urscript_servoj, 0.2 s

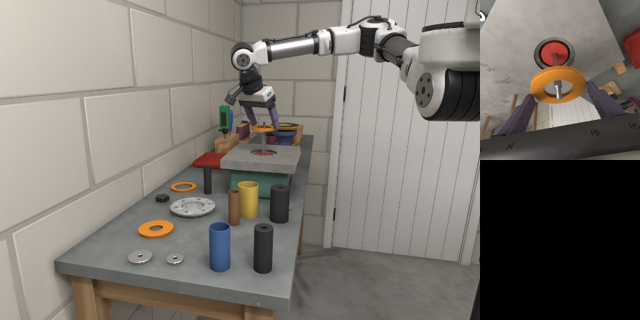R joints 57 110 -98 97 90 -100 -46, 744 -185 219, -7 -45 -89, 99 -14 -1, 83. Torso joints 667. Base. Camera 205 700 377, 56 -78 -26, -81 -58 0
servoj([1.0029, 1.9215, -1.7071, 1.6867, 1.5751, -1.7446, -0.8021])
rq_move(63)
set_torso([0.667])
set_base([0.000, 0.000, 0.0000])

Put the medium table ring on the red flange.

servoj([0.9938, 1.8674, -1.7597, 1.7040, 1.5215, -1.7021, -0.7650])
rq_move(86)
set_base([0.000, 0.000, -0.0001])
